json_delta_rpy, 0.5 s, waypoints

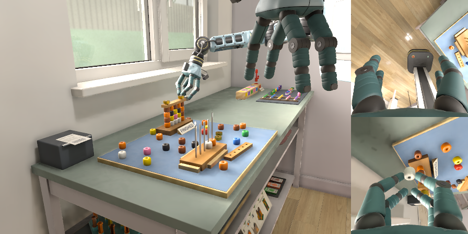R 397 -559 134, 43 18 -88, -39 92 0, 17, tips 19 -16 130, 19 17 131, -19 11 129, -19 -11 129. L 446 184 289, 0 0 -100, 0 -100 0, 112, tips 19 66 131, 19 -66 131, -19 -66 131, -19 66 131. Base. Camera 684 526 337, -21 -94 -26, -97 23 -4

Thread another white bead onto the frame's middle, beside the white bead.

{"right": {"position": {"x": 15.2, "y": 102.2, "z": 55.1}, "rotation": {"roll": 0.2, "pitch": 0.0, "yaw": 5.9}, "grip": 0.03, "thumb": {"thumb_x": 0.0, "thumb_y": 4.6, "thumb_z": -1.1}, "index": {"index_x": 0.0, "index_y": -8.7, "index_z": -2.7}, "middle": {"middle_x": 0.0, "middle_y": 0.3, "middle_z": -0.1}, "ring": {"ring_x": 0.0, "ring_y": -0.3, "ring_z": -0.1}}, "left": {"position": {"x": 0.1, "y": -0.1, "z": -0.2}, "rotation": {"roll": -0.1, "pitch": -0.1, "yaw": 0.0}}}
